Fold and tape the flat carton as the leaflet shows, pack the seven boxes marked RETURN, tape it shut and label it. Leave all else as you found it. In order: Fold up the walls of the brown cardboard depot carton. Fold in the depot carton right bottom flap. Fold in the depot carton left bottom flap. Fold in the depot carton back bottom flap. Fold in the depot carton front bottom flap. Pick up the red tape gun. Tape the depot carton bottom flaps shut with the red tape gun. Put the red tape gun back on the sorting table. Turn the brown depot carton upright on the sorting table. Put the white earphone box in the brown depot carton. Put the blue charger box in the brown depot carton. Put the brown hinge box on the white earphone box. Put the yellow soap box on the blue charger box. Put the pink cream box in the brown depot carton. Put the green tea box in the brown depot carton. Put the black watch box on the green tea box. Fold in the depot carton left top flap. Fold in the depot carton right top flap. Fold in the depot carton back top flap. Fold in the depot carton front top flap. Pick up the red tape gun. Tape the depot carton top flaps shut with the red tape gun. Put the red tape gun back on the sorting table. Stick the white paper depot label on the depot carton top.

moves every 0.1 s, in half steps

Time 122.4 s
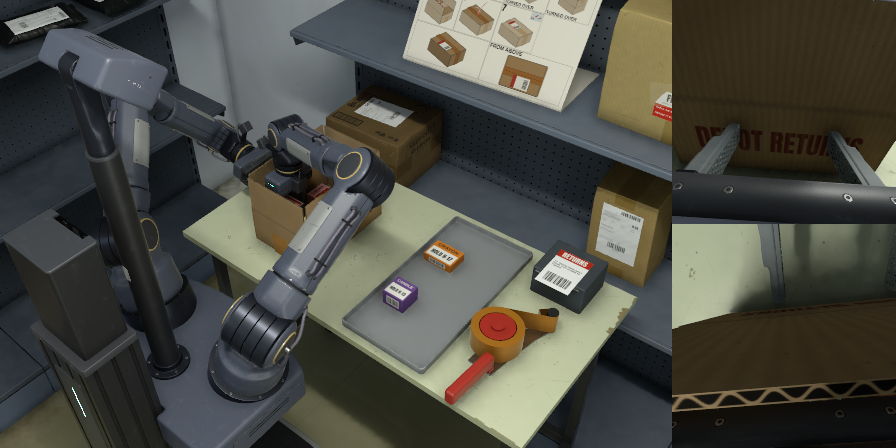C541 R457787596492599507567500575069e501712526 L454785615573524436434500425091e374713615

R502418496
R502402493
R505400490e490472480 L497498500500500500520
R504400486500502500500e491474478 L487494512501500501500
R503406482501504499460 L477486523505500506500
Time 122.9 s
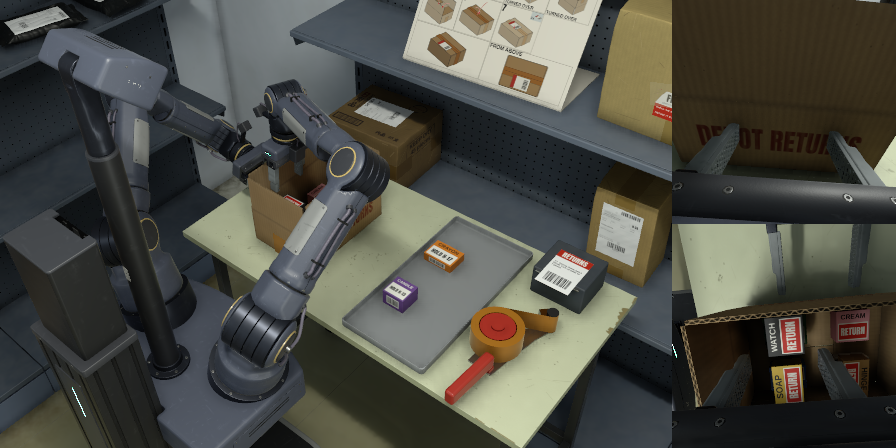C541 R458762594492599507567500574069e498703520 L453785617573525436434500425098e374713615

R496422474506514500460 L482464524516496512500
R488444465507524502460 L495442518529494517500
R480466453511538504500 L505426514537494523500
R472484447515548505500 L510418515541494528500
R468494443517554504460 L516412512543492531500
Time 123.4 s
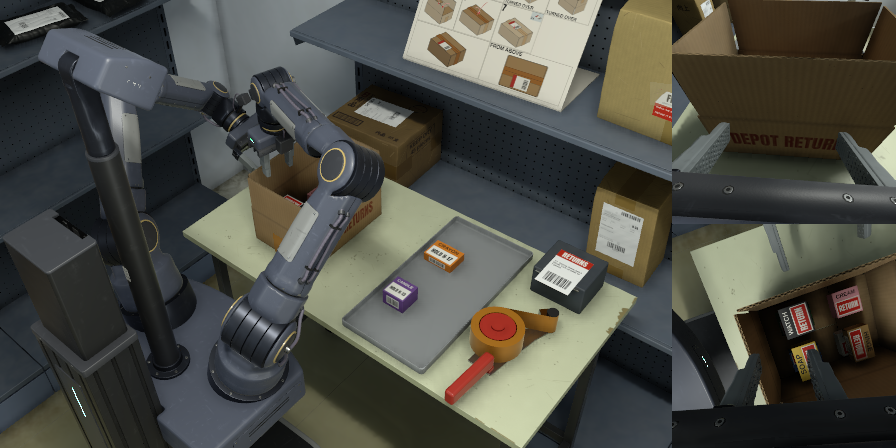C541 R453748584494598518585495553040e495692505 L452769623568553450437509423110e372695599

R468500440517558504500e475458421 L523406511548492533500
R471506443518558505500e469464423 L534412505548492533500
R476514449518556505500e464468433 L544428504543492531500
R478530458518558505500e465474451 L558454499538492525500
R486548467518558505500 L570482491533492522500
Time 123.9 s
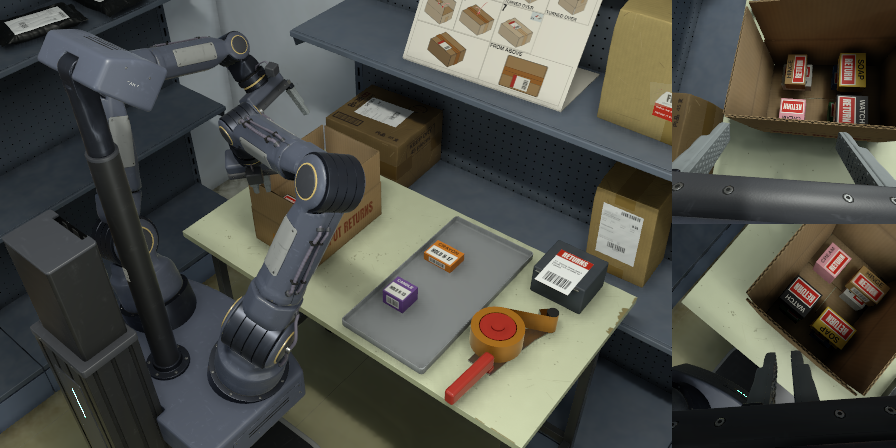C541 R446752570505593535600494500014e486682486 L462749625550585484438523425110e375683583

R492564473518558505500 L582504487529494520500
R496566480517554504500 L586516485527496519500
R497542487511534504500 L587522484526496517500
R498512494 L582520484525494516500
L552512486516496509500
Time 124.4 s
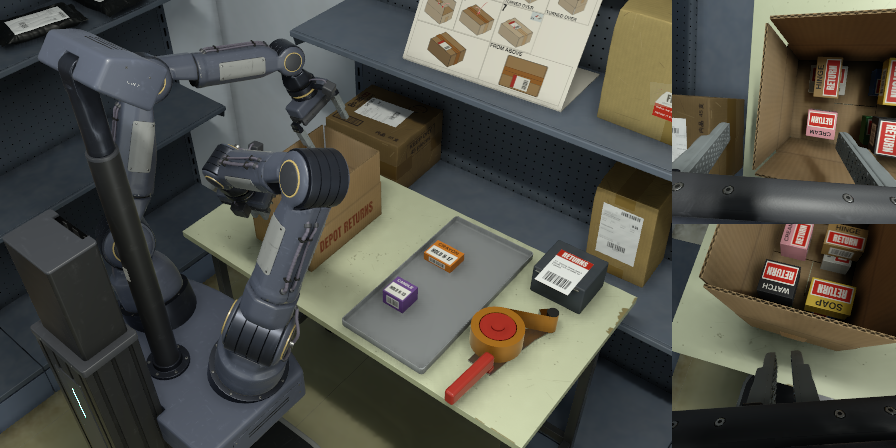C541 R445765566517589542593500463014e481680486 L483752622536593507437529428110e397685580

L516502494
hold
hold
hold
hold
R500500500
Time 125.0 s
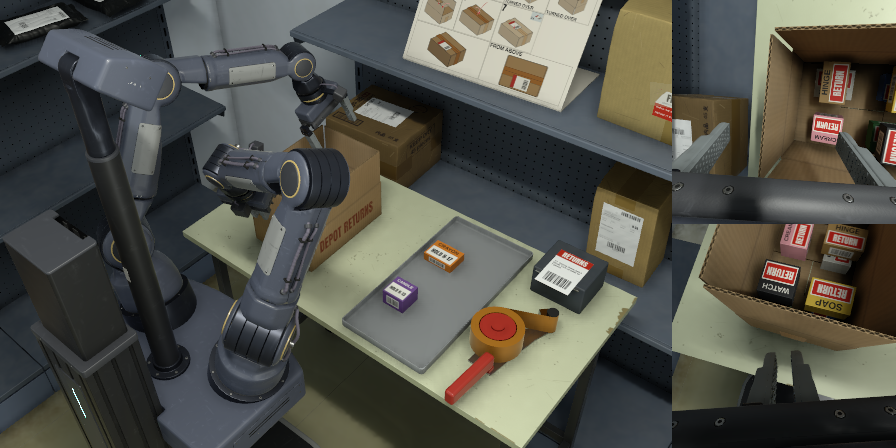C541 R445765566517589542593500463014e481680486 L488753620533594512437531429110e399685579

R500502500
hold
hold
hold
R509498510 L495532494
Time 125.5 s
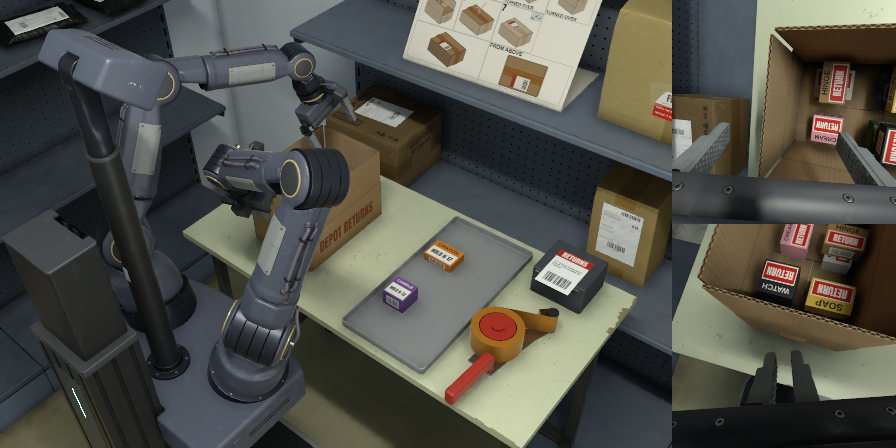C541 R445765566517589542593500463014e481680487 L488753620533594512437531429110e399685579

R519498521 L489562488
R521500524 L485556486
R519498521 L483530483
R515498516 L483510481499500501500
R512498513 L484500482496500504500
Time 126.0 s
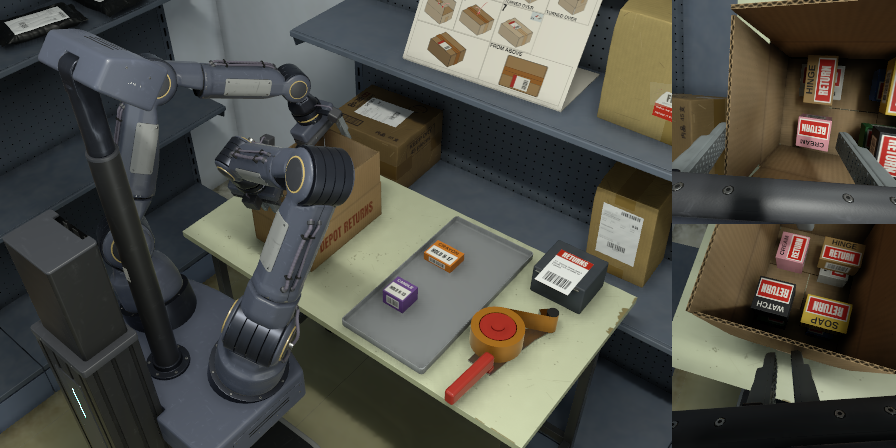C541 R450765572517589542593500463014e483681489 L484764616533594511437530429110e397685579

R507498507 L491498490
L496498496
hold
hold
R511498512 L485498484493500507500
R523502525 L472498469485500513500
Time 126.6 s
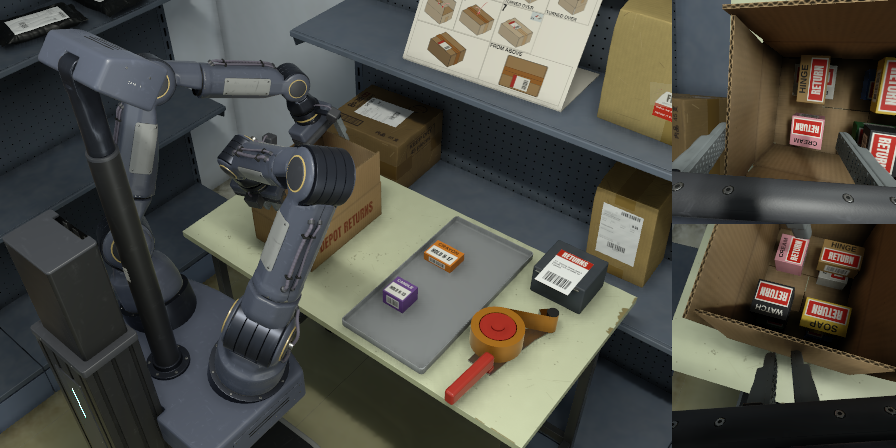C541 R452765573517589542593500463014e483682490 L482764614530595508436526428110e396684579

R529510533 L467502463479500519500
R529518533 L470502463476502521500
R528530531 L476504470478502520500
R521540527501500499500e518518538 L484506479485500513500
R514544519 L485512484491500508500
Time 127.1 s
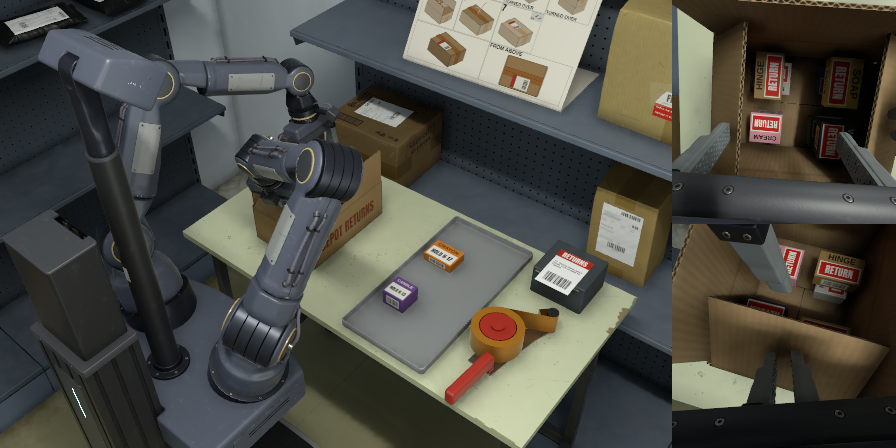C541 R459772581517589542593500463015e487685498 L475765607515598491434503425110e398686580

R505538509 L487518485
R500526503 L483532481
L480548478
R496506498 L484560482
L488560487
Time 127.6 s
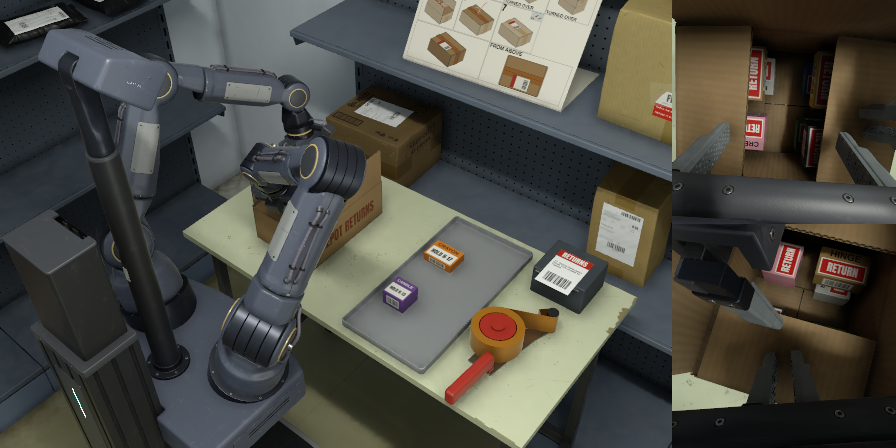C541 R460777583518589542593499463015e488687501 L472774603514598489433501425110e398686580

L493538493
L496516496
hold
hold
hold
hold
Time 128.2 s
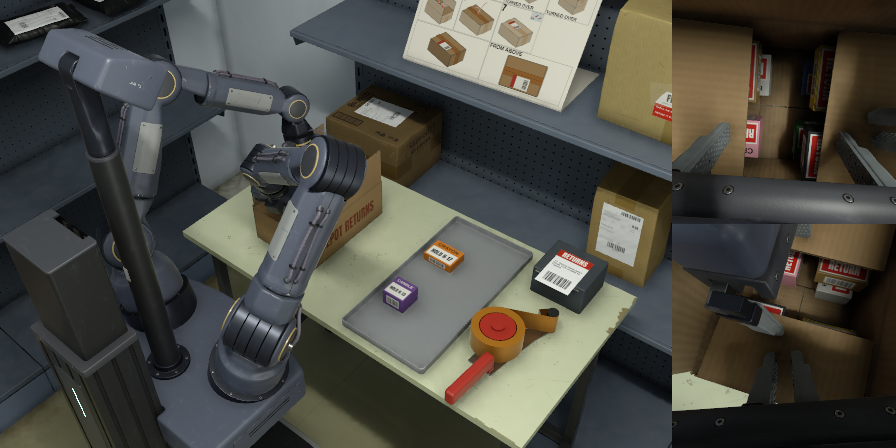C541 R460777583517589542593500463014e488687501 L471779602514598489433501425110e399686581

R491470481500494500500
R480442459500488500500
R469436426500492503500
R472446402498498507500
R511464394495504515500
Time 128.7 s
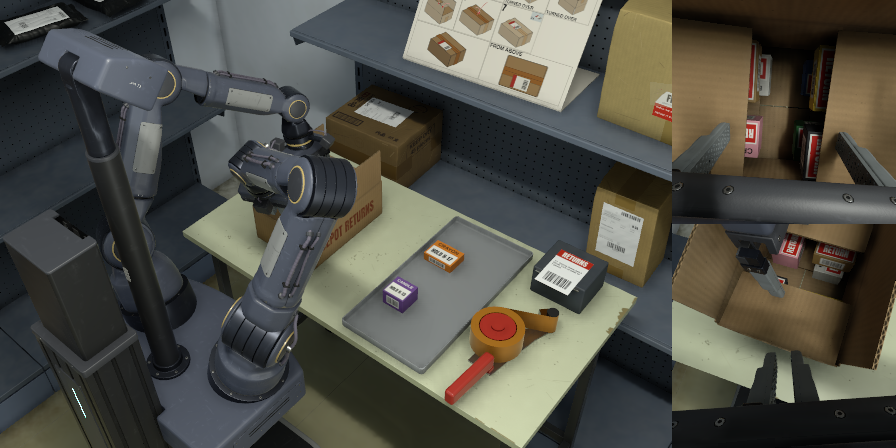C541 R455764565511590542595503468014e484681481 L471779602514598489433501425110e399686581

R556484397491508524500
R592496426489510533500
R616498462489514542540
R625488512490516549540
R621476561488514550540
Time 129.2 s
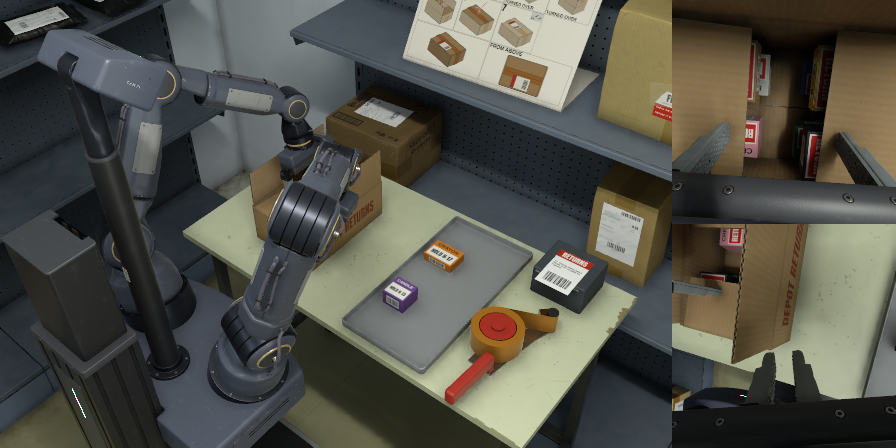C541 R483761556481592534583533456024e477680461 L471779602514598489433501425110e399686581

R611476586489514547540
R594486591489514539529
R551502575493508525500
R508518560
R478522541500502500500
